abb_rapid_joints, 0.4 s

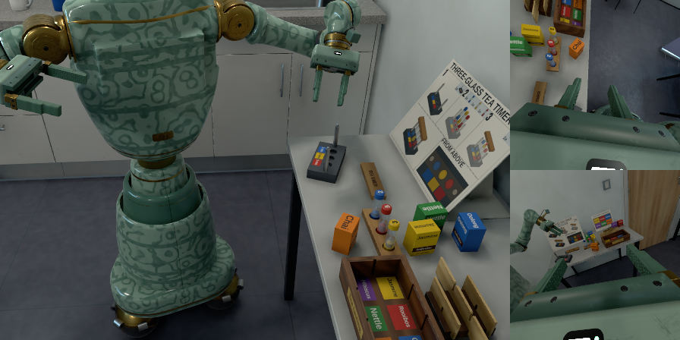R joints 9 74 23 135 -71 50 -36, 415 -216 406, 47 86 -22, 87 -49 -5, 110. L joints 5 65 34 129 -122 105 -27, 418 361 286, 51 -40 -77, -46 -88 15, 50. Torso joints 278. Base. Camera 1286 -209 808, -74 32 -59, 39 92 1
T_ROB_R: MoveAbsJ [8.9,74.1,22.8,134.6,-71.5,50.2,-36.2], vmax, fine, tool0;
T_ROB_R: g_MoveTo 110.0;
T_ROB_L: MoveAbsJ [4.6,64.6,33.6,129.4,-121.9,105.1,-26.7], vmax, fine, tool0;
T_ROB_L: g_MoveTo 49.8;
Set_torso [277.8];
Set_base [0.0,0.0,0.0];

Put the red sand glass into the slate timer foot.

T_ROB_R: MoveAbsJ [8.9,74.2,22.7,134.6,-71.5,50.2,-36.2], vmax, fine, tool0;
T_ROB_L: MoveAbsJ [6.9,58.1,20.5,117.6,-125.3,87.8,-38.6], vmax, fine, tool0;
Set_base [-0.1,0.2,0.0];
